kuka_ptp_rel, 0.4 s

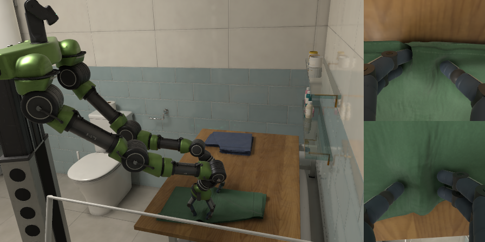R joints -6 44 32 18 -111 29, 628 -136 20, 2 -1 -100, 93 -37 2, 42, tips 0 -35 145, 12 24 147, -12 24 147. L joints -14 34 50 8 -45 167, 705 51 20, 0 0 -100, 92 -40 -1, 41, tips 0 29 146, 12 -23 147, -12 -36 146. Torso joints 667. Base. Camera 490 -1290 909, 6 93 -35, 100 -8 -5

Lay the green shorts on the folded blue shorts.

R: PTP_REL {A1 0.00, A2 0.05, A3 -0.10, A4 -0.01, A5 0.04, A6 -0.02}
R: GRIP(34.4)
R: SET_index({index_x 0.0, index_y -4.5, index_z -0.8})
R: SET_middle({middle_x 0.0, middle_y -5.9, middle_z 0.1})
L: PTP_REL {A1 0.00, A2 0.03, A3 -0.07, A4 0.00, A5 0.03, A6 0.00}
L: GRIP(32.8)
L: SET_thumb({thumb_x 0.0, thumb_y -2.0, thumb_z -1.0})
L: SET_index({index_x 0.0, index_y 1.8, index_z -1.6})
L: SET_middle({middle_x 0.0, middle_y 4.0, middle_z -0.3})
